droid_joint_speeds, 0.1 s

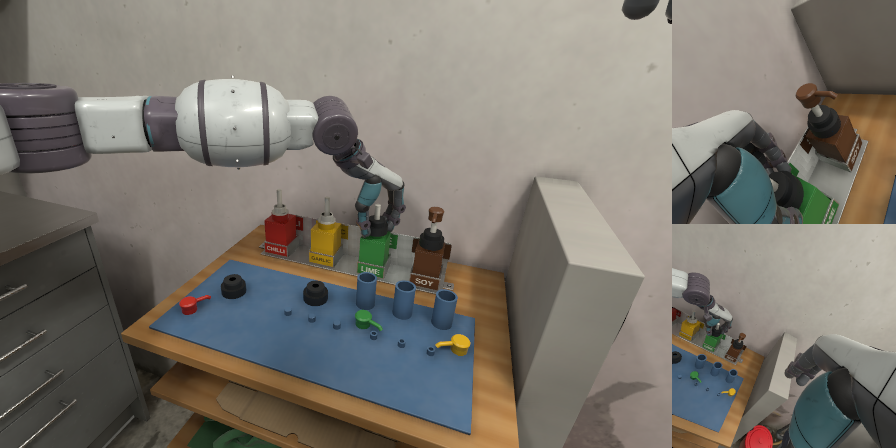R joints 131 70 -52 122 -88 108 -130, 520 -330 509, 0 0 -100, 100 0 0, 119, tips 21 -14 152, 30 130 154, 6 130 155. L joints 114 21 -91 71 73 -55 27, 932 -35 120, 0 2 -100, -88 47 1, 41, tips 22 -27 153, 30 -88 154, 6 -88 154. Torso joints 452. Camera 255 -270 472, 80 40 -44, 46 -89 2

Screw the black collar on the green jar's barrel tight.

[0.01, 0.01, 0.01, 0.00, 0.01, 0.00, -0.01, 0.00, 0.000, 0.000, 0.000, 0.000, 0.000, 0.000, 0.000, 0.000, 0.000, -0.14, -0.09, 0.31, -0.45, 0.99, -0.12, -2.06, 0.78, 0.000, 0.000, 0.000, 0.000, 0.000, 0.000, 0.000, 0.000, 0.000, -0.003]
